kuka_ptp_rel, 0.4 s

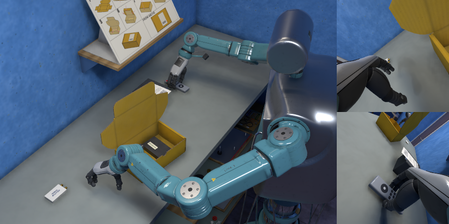R joints 48 45 -24 52 84 -77 -83, 544 -431 866, 9 -4 -99, 43 90 0, 35, tips 15 18 124, 21 68 126, 4 69 125. L joints 74 41 -78 80 49 -55 44, 629 255 915, 0 0 -100, -100 3 0, 77, tips 15 -1 124, 21 -93 126, 4 -93 126. Torso joints 332. Base. Camera 154 1194 2138, 19 -73 -65, -97 -25 -1

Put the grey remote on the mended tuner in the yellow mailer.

R: PTP_REL {A1 -4.83, A2 6.47, A3 2.87, A4 17.81, A5 2.09, A6 -3.03, A7 11.77}
R: GRIP(18.1)
R: SET_thumb({thumb_x 0.9, thumb_y 11.7, thumb_z -3.0})
R: SET_index({index_x 0.1, index_y -7.9, index_z -2.0})
R: SET_middle({middle_x 0.0, middle_y -5.3, middle_z -1.4})
L: PTP_REL {A1 -0.01, A2 0.06, A3 0.00, A4 0.13, A5 -0.04, A6 -0.03, A7 0.07}
